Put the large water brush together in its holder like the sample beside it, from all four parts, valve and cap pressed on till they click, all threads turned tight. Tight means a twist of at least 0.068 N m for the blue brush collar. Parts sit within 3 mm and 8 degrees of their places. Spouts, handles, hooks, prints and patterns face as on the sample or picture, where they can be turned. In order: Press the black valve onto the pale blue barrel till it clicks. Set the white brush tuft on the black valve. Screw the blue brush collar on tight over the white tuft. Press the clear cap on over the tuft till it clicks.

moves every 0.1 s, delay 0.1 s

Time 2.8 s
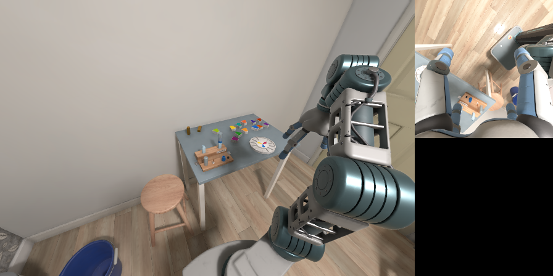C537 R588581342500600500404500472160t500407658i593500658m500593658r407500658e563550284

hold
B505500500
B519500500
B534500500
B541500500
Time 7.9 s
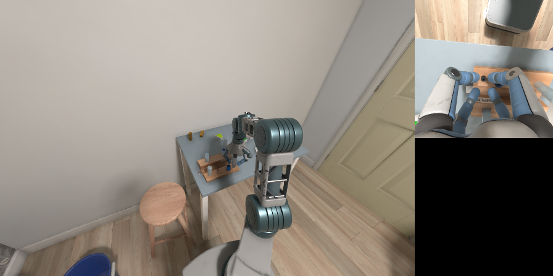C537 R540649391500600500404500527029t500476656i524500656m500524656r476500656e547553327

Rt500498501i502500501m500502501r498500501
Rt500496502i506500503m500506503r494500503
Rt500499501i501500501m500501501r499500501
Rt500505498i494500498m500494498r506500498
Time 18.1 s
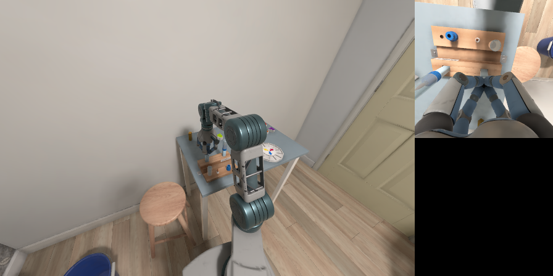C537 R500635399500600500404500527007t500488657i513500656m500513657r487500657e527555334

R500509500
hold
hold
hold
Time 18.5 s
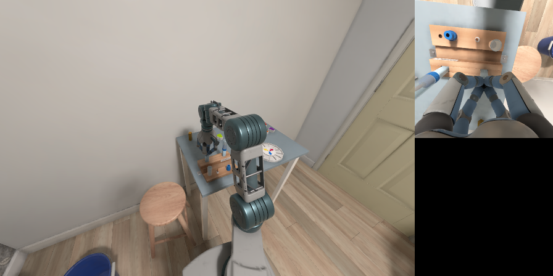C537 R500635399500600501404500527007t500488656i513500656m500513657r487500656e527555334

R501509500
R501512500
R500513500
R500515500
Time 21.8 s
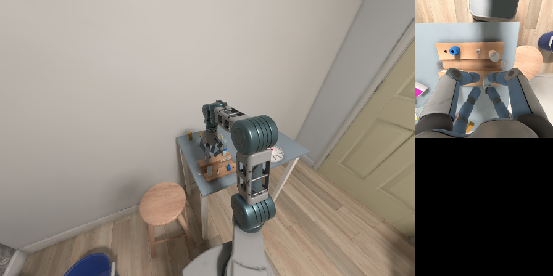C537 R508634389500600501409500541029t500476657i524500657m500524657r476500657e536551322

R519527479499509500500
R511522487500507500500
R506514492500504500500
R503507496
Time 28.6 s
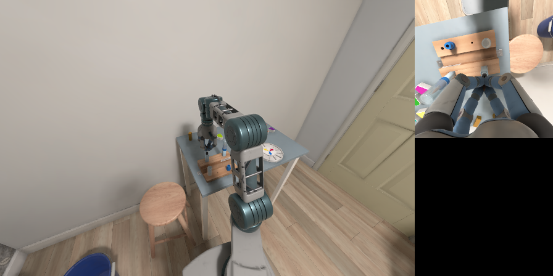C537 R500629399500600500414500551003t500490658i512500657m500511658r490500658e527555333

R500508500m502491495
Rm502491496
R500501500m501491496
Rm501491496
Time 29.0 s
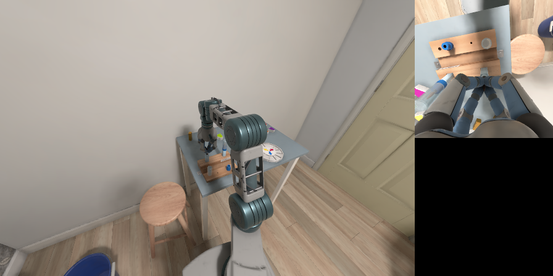C537 R500631399500600500414500551003t500490658i512500657m500511658r490500658e527555333

Rm501491495
Rt500504498i496500498m501493496r505500497
R500501500t500501499i499500499m500498499r502500499
R500502500t500499500i501500500m500501500r499500500
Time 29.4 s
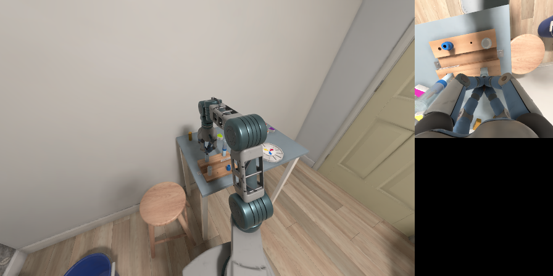C537 R500631399500600500414500551003t500489658i512500657m500512658r489500658e527555333

Rt500497500i503500500m500503500r497500500
Rt500495500i505500500m500505500r495500500
Rt500483499i517500500m500517499r482500499
Rt500484500i514500500
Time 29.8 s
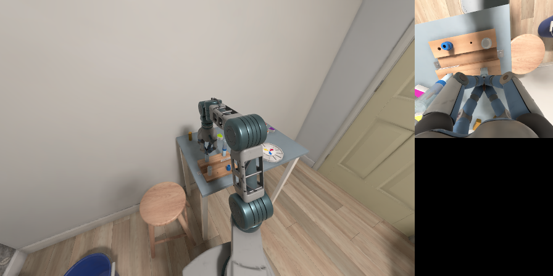C537 R500632399500600500414500551024t500478657i522500658m500521658r479500658e527555333

Rt500489500m500511499r488500499
Rm500504500
Rr499500500
R500495500
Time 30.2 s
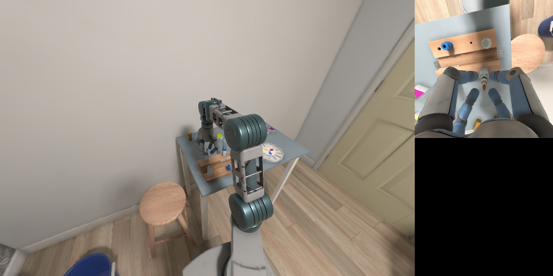C537 R500632399500600500414500551038t500472657i528500657m500528657r472500657e527555333

R501489499
R505481496500498500500
R511475490500497500500
R521480480500496500500
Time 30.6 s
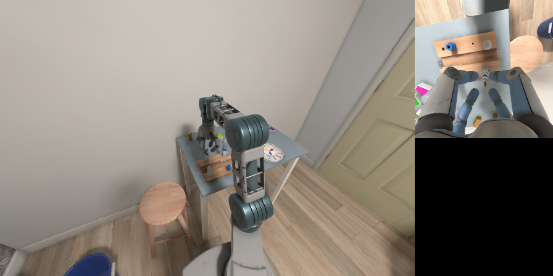C537 R503624397500600500413500549038t500472657i528500657m500528657r471500657e529553330

R531492472500496500500
R536508474500496500500
R537522482499495500500
R534532492499495499500
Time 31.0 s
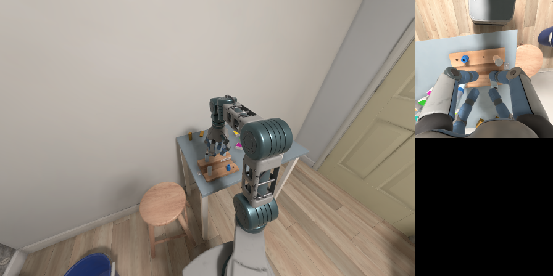C537 R517626387500600500410500543038t500472657i528500657m500528657r471500657e539551319

R531538499500495499500
R527538502500496500500
R524534503500497500500
R518525503500498500500
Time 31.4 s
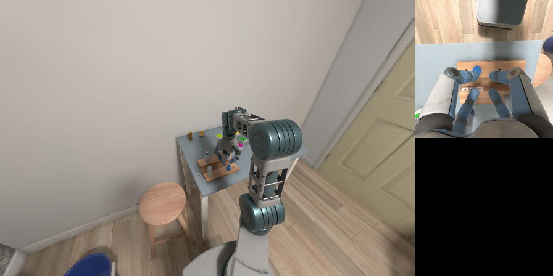C537 R529642387500600500407500538038t500472657i528500657m500528657r471500657e543551321

R511515501500498500500
R505507500
hold
hold
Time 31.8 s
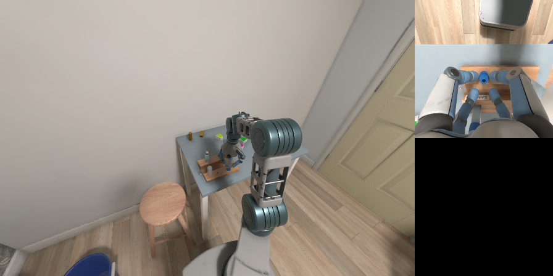C537 R532647387500600500407500536038t500472657i528500657m500528657r471500657e544552323

R500500500
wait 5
R500506500
R500512500
R500514500
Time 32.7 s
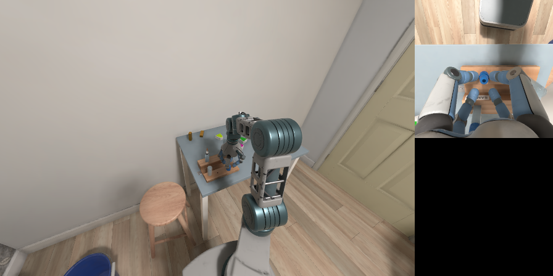C537 R532648387500600500407500536038t500472657i528500657m500528657r471500657e544552324

R500513500
R500508500
hold
hold
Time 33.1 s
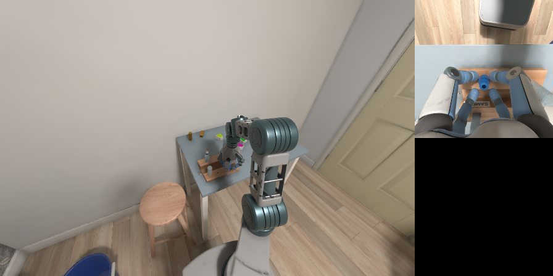C537 R532653387500600500407500536038t500472657i528500657m500528657r471500657e544553325

Rt500505500i495500500m500495500r505500500
hold
Rt500505500m500495500r505500500
Rt500505500i495500500m500495500r505500500
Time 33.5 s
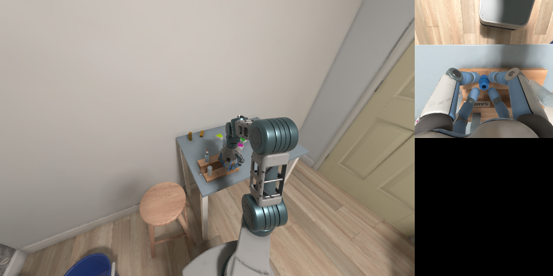C537 R532653387500600500407500536029t500476658i524500657m500524658r476500657e544553325

Rt500505500i495500500m500495500r505500500
Rt500505500i495500500m500495500r505500500
Rt500505500i495500500m500495500r505500500
Rt500505500i495500500m500495500r505500500
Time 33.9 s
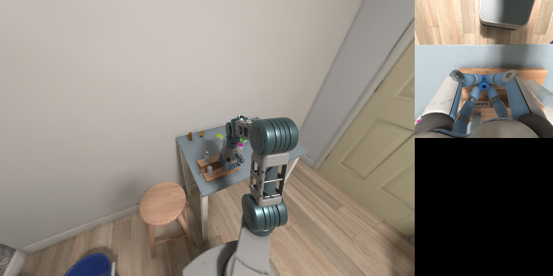C537 R532653387500600500407500536018t500482658i519500658m500519658r481500657e544553325

Rt500501500i498500500m500499500r505500500
Rt500503498i496500498m500495497r504500498
Rt500504498i495500497m500494497r504500497
Rt500504498
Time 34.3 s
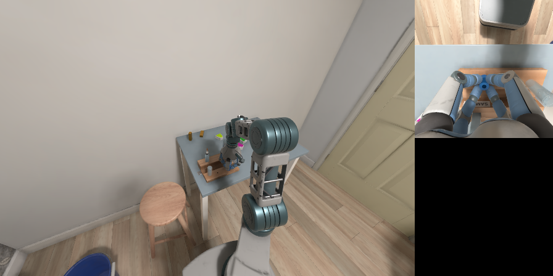C537 R532653387500600500407500536017t500483658i518500658m500518658r482500658e544553325

hold
hold
R500496500
R500491500
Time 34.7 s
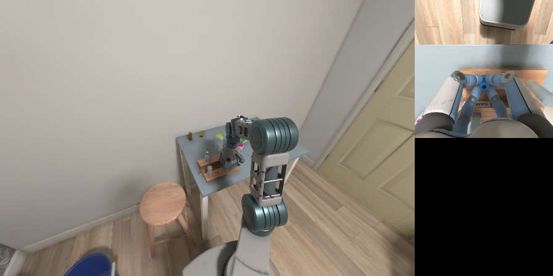C537 R532652387500600500407500536016t500483658i518500657m500518658r482500657e544552325

R500482500500498500500
R499474500500494500500
R496467501500487500500
R492463501500479500500
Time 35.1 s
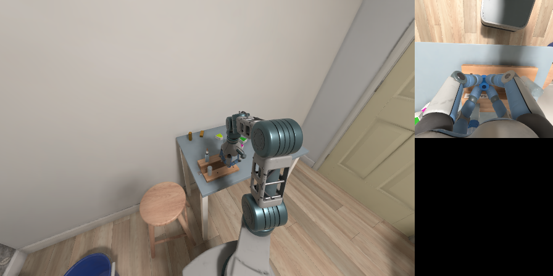C537 R531642387500600500404500527016t500483658i518500657m500518658r482500657e544551321

R486462501500470500500
R480463501500463500500
R476465501499458500500
R474468502499454499500
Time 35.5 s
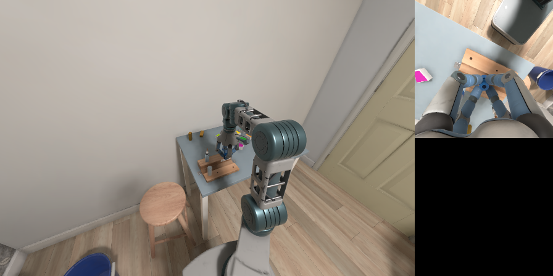C537 R524625388500600500403500475016t500483658i518500657m500518658r482500657e543551319

R472471504500453500500
R469474507500453500500
R468486513500454500500
R467499518500457500500
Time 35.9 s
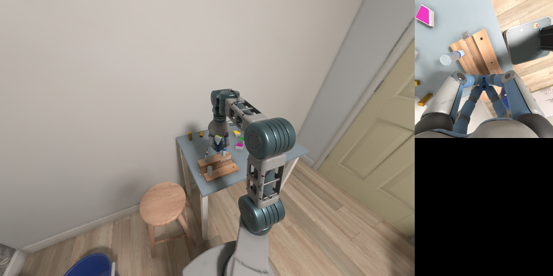C537 R511615391500600500442500419016t500483658i518500657m500518658r482500657e538552324

R471507519500462500500
R477510517500468500500
R485508512500477500500
R492505507500486500500
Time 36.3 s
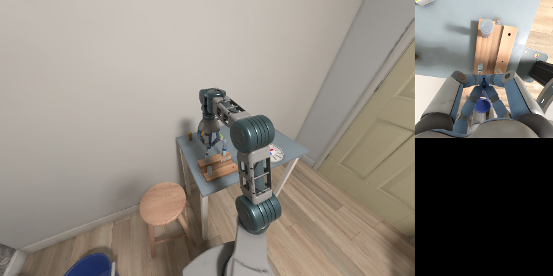C537 R501618398501600499486499401016t500483658i518500657m500518658r482500657e531556333

R497502503501493501500
R499501501
hold
hold
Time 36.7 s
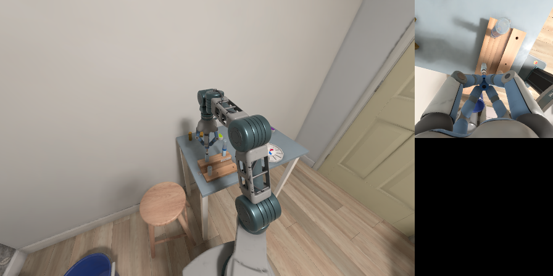C537 R500619399500600500492500400016t500483658i518500657m500518658r482500657e531556333

hold
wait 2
R500506500
R500512501
R500518501
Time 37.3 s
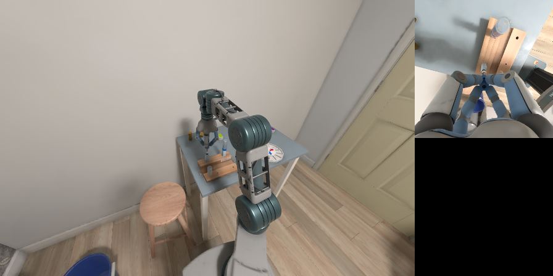C537 R500621399500600500492500400016t500483658i518500657m500518658r482500657e531556334

R501520500
R501517500
R500513500
R500511500
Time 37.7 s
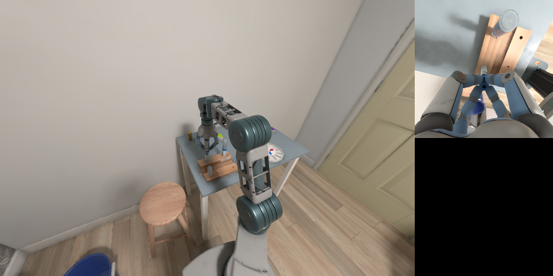C537 R500628399500600500492500400016t500483658i518500657m500518658r482500657e531557334

R500510500
R500509500
R500508500
R500505500
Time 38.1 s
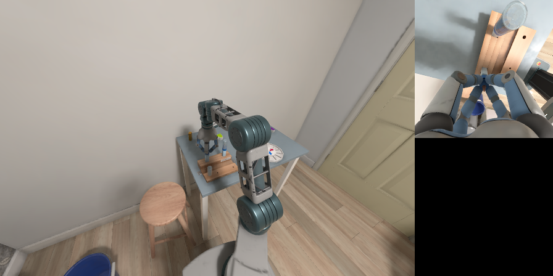C537 R500633399500600500492500400016t500483658i518500657m500518658r482500657e531557335

hold
hold
R500501500500522500500t500506497i492501496m500490495r508501497e501502501
R500501500500544500500t500508496i489501494m500487493r511501495
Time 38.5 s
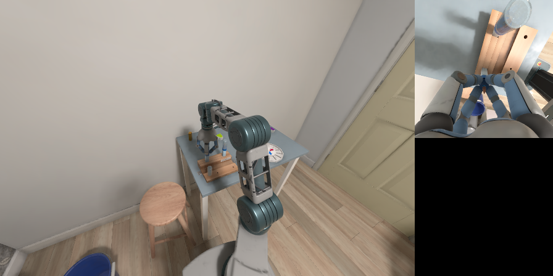C537 R500633399500600500488500401016t500483658i518500657m500518658r482500657e531557335

R500500500500552500500i488501494r511501495
R500500500500553500500i489501495r511501495
R500500500500553500500i489501495r511501495
R501500500500554500500
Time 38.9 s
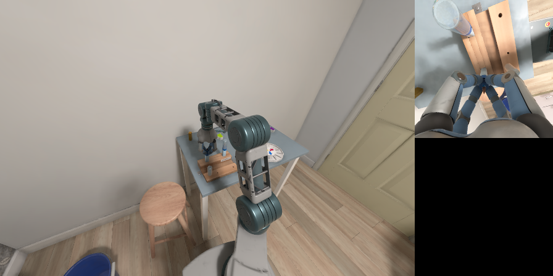C537 R500633399500600500422500437015t500484657i517500657m500518657r483500657e530556334

R500500500500553500500
R500500500500553500500
R500500500499553500500
R500500501500553500500
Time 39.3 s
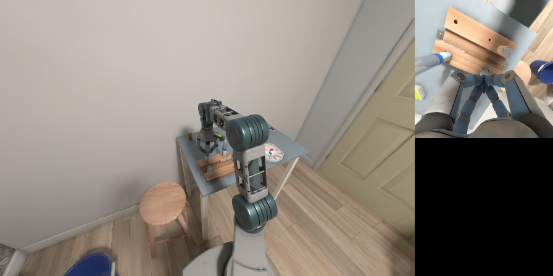C537 R500633399500600500401500511015t500484657i517500657m500518657r483500657e528555334

R500500501500553500500
R500500500500553500500
R500500500500553500500e498499500
R500500500500553500500
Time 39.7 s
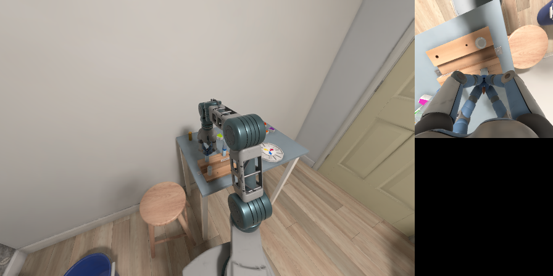C537 R500633399500600500438500579015t500484657i517500657m500518657r483500657e526555333

R500500500500553500500
R499500500500553500500
R500500500500553500500
R501500500500553500500
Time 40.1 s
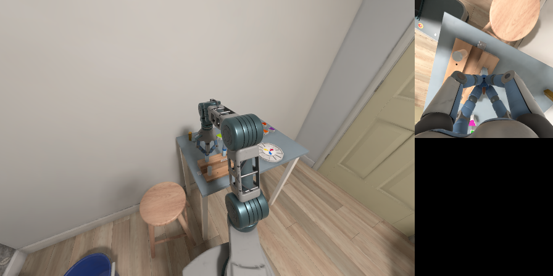C537 R500633399500600500513500599015t500484657i517500657m500518657r483500657e524554333

R500500500500553500500
R500500500500553500500
R500500500500553500500
R500500500500553499500
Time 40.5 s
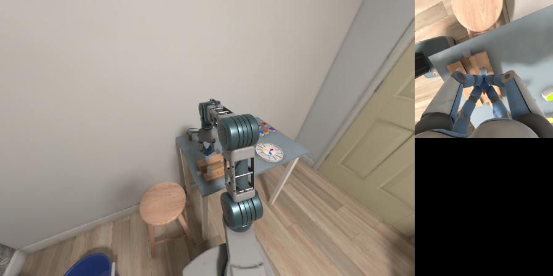C537 R500633399500600500580500560015t500484657i517500657m500518657r483500657e521554332

R500500500500553499500
R500500500501553500500
R500500500501553500500e496499497
R500500500500553500500
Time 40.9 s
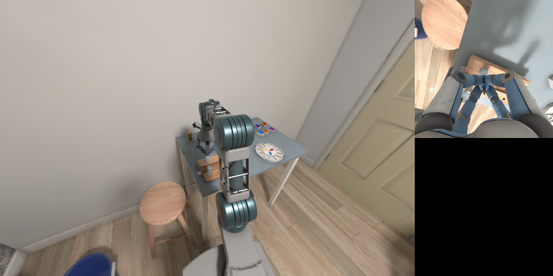C537 R500634399500600500599500485015t500484657i517500657m500518657r483500657e518554331

R500500500500553500500
R500500500500551499500
R500500500500538499500
R500500500500523500500
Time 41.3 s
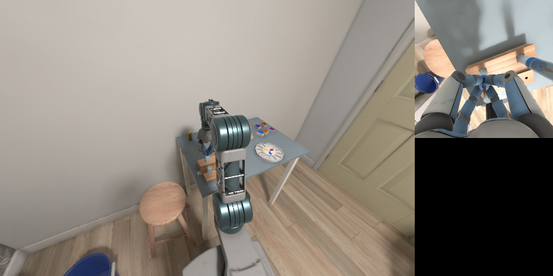C537 R500634399500600500558500419015t500484657i517500657m500518657r483500657e515554330

R500500500500510500500
hold
hold
R500500500500500500500t500506497i492501496m500491496r508501496
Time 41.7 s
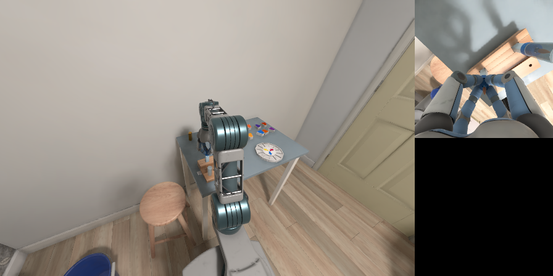C537 R500634399500600500550500414015t500483657i517500657m500518657r483500657e514554330

Rt500502499i497500499m500497499r503500499
Rt500499500i501500500m500501500r499500500
Rt500497500i503500500m500503500r497500500
Rt500495500i505500500m500505500r495500500
Rt500492500i507500500m500507500r493500500
Rt500494500i505500500m500505500
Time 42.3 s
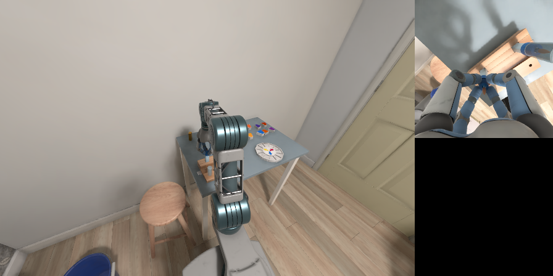C537 R500634399500600500550500414026t500478657i522500657m500523658r478500657e514554330

Rt500497500m500502500r497500500
R500500500500496500500
R500500500500477500500
R501500500500456500500
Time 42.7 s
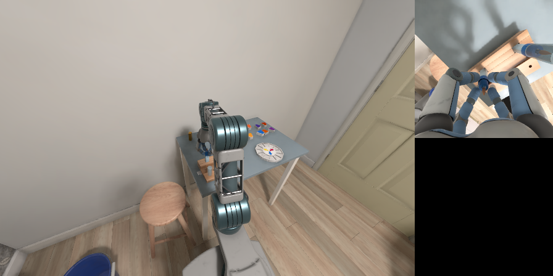C537 R500634399500600500562500422031t500475657i525500657m500525657r475500657e515554330

R501500500500446500500
R500500500500445500500
R500500500500445500500
R500500500500444501500
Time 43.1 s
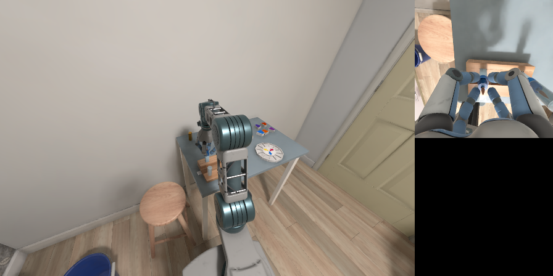C537 R500634399501600500600499491031t500475657i525500657m500525657r475500657e518554331

R500499500500444501500
R500499500500444500500e511501503
R500500500500444500500
R501500500499445500500
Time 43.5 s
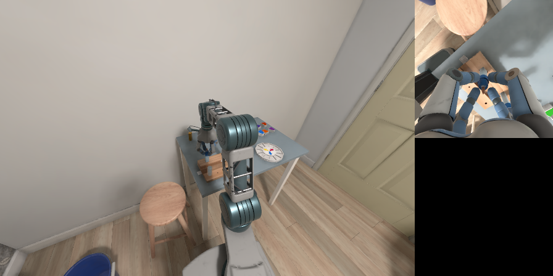C537 R500634399500600500573500568031t500475657i525500657m500525657r475500657e522554332

R500500500500445500500
R499500500500444500500
R500500500500444500500
R500500500499445500500
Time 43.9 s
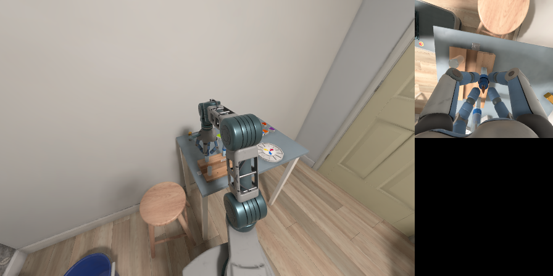C537 R500634399500600500499500600031t500475657i525500657m500525657r475500657e524554333

R500500500499445500500
R500500500500444500500
R501500500500444500500
R500500500500445500500
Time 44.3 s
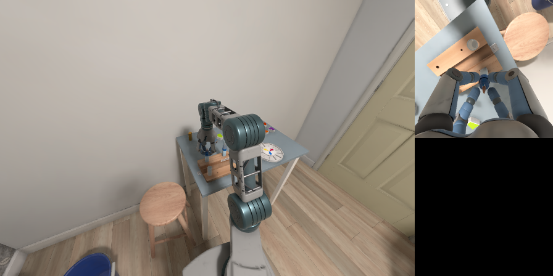C537 R500634399500600500425500566031t500475657i525500657m500525657r475500657e527555334

R500500500500445500500
R500500500500444500500
R500500500500444500500
R500500500500444500500
